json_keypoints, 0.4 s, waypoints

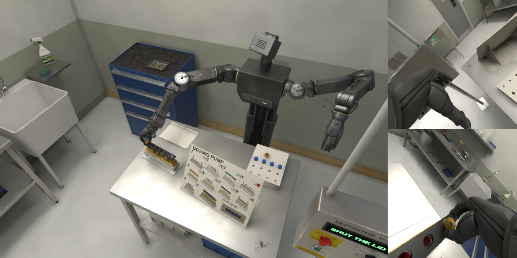R 608 -517 1032, 0 0 -100, 33 -94 0, 20, tips 10 22 104, 19 55 105, 6 55 105, -8 36 48, -18 35 43. L 391 412 1303, 0 0 -100, -100 0 0, 81, tips 13 10 103, 18 -89 104, 3 -90 105, -11 -90 102, -24 -88 86. Base. Camera 1322 306 2197, -58 -38 -72, -50 87 -5
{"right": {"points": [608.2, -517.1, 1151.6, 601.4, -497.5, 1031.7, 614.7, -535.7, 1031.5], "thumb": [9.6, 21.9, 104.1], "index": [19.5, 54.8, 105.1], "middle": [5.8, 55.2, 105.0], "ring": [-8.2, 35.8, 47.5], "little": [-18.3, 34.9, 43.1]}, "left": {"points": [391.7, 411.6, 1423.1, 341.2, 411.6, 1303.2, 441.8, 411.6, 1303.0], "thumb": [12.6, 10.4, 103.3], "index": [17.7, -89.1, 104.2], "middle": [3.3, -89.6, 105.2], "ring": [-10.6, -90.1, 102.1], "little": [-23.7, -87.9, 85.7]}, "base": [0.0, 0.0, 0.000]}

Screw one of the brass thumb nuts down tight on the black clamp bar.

{"right": {"points": [608.8, -517.3, 1153.5, 607.9, -503.9, 1033.6, 609.4, -529.0, 1033.5], "thumb": [25.0, 52.4, 90.7], "index": [17.1, 38.8, 99.1], "middle": [4.8, 41.5, 99.1], "ring": [-8.3, 34.1, 49.1], "little": [-17.7, 34.1, 43.0]}, "left": {"points": [391.9, 412.7, 1422.6, 341.5, 412.7, 1302.6, 442.1, 412.6, 1302.6]}}
